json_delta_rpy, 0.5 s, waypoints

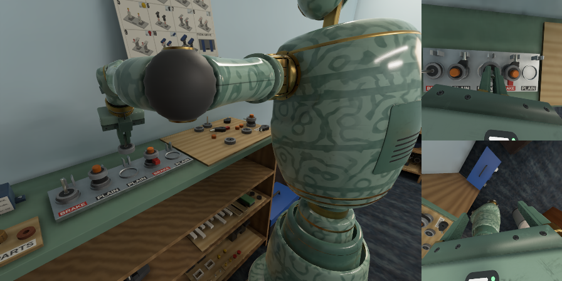R 409 -377 177, 0 0 -100, -38 -93 0, 110. L 330 578 130, 45 4 -89, 8 -100 0, 7. Base. Camera -303 611 371, 81 -43 -40, -47 -88 -2

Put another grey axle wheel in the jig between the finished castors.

{"right": {"position": {"x": 0.8, "y": -0.2, "z": 0.1}}, "left": {"position": {"x": -8.0, "y": 9.3, "z": -54.7}, "rotation": {"roll": 0.2, "pitch": -0.2, "yaw": -0.1}, "grip": 0.00}, "base": {"forward": 0.1, "left": 0.0, "turn_left": 0.0}}
